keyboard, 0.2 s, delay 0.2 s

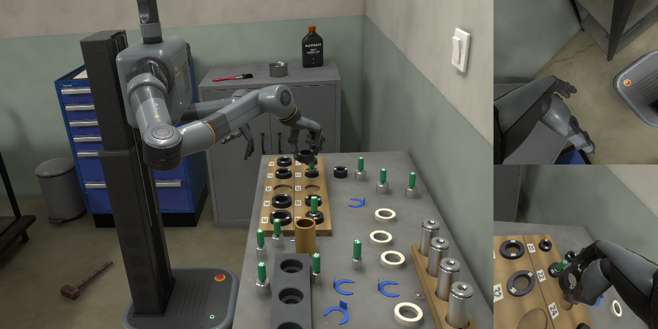R 136 571 1291, 1 100 -1, 87 0 49, 47, tips 16 13 124, 26 76 125, 6 77 124, -13 42 57. L -108 767 1815, -62 78 14, -78 -62 1, 96, tips 17 13 122, 29 -106 123, 6 -107 125, -18 -107 121. Base. Camera 1543, -3 42 91, 100 8 0

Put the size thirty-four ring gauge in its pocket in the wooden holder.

R> a26 f19 s12 q6 x15 thumb 1 1 1 ring 0 2 -1
